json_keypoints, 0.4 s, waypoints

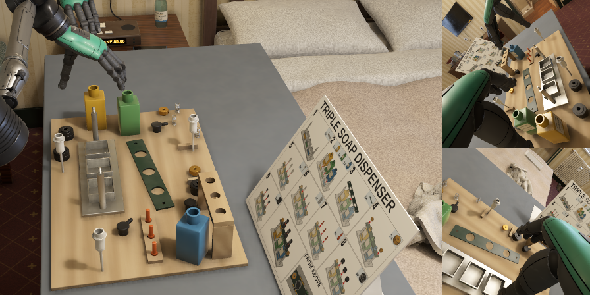R 499 21 256, 0 0 -100, 100 0 0, 96, tips 15 -12 123, 21 106 124, 4 106 125, -13 107 122, -28 104 102. L 475 283 238, 11 -24 -97, -24 94 -26, 96, tips 15 12 123, 21 -106 124, 4 -106 125, -13 -107 122, -28 -104 102. Base. Camera 483 -1174 902, 20 80 -56, 98 -22 4
{"right": {"points": [499.5, 21.2, 375.8, 441.4, 21.2, 255.9, 557.4, 21.2, 255.8], "thumb": [15.0, -12.0, 123.1], "index": [21.1, 105.6, 124.2], "middle": [4.0, 106.3, 125.3], "ring": [-12.5, 106.7, 121.6], "little": [-28.1, 104.4, 102.2]}, "left": {"points": [462.1, 310.8, 354.2, 461.3, 336.8, 223.4, 489.1, 228.2, 253.1], "thumb": [15.0, 12.0, 123.1], "index": [21.1, -105.7, 124.2], "middle": [4.0, -106.2, 125.3], "ring": [-12.5, -106.9, 121.5], "little": [-28.1, -104.4, 102.2]}, "base": [0.0, 0.0, 0.000]}

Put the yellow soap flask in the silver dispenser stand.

{"right": {"points": [499.4, 20.9, 375.7, 441.3, 20.9, 255.7, 557.3, 21.0, 255.6], "thumb": [14.9, -12.0, 123.1]}, "left": {"points": [463.2, 306.5, 353.8, 470.8, 329.3, 222.7, 489.3, 219.8, 256.0]}, "base": [-0.1, -0.1, 0.000]}
